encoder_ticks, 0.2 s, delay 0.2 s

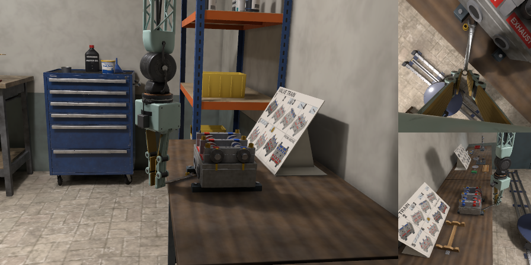R joints 76 52 129 -6 -1 -17, 172 -557 28, 0 0 -100, -80 -60 0, 18. Torso joints 224. Base. Camera -879 -543 427, 96 -13 -23, -12 -99 3
2910,2639,3518,1985,2034,1852,18,224,0,0,2048

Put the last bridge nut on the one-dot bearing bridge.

2893,2638,3564,2043,1989,1831,0,224,0,0,2048
